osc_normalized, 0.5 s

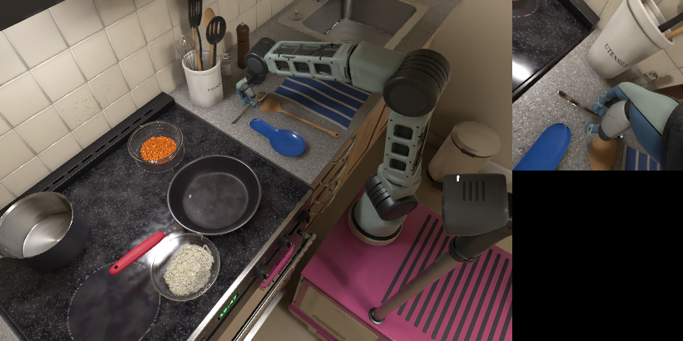R 793 -1 54, -26 -1 -96, 96 -11 -26, 24, tips 12 21 104, 18 58 106, 3 58 105, -10 58 102, -23 60 92. Camera 256 647 857, 35 -45 -82, -79 -61 0

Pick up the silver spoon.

[0.003, -0.002, -0.002, 0.000, 0.000, 0.000, 0.42, 0.000, 0.000, 0.000, 0.000, 0.000, 0.000, 0.000, 0.000, 0.000, 0.000, 0.000, 0.000, 0.000, 0.000, 0.000]
